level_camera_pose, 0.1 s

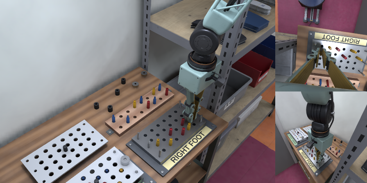R 209 778 723, 0 100 0, -71 0 -70, 11. Base. Camera 1688, 1 68 74, 100 -1 0
R552695431500600500429500430011 B500500500

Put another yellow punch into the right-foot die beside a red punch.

R552695431500600500429500430025
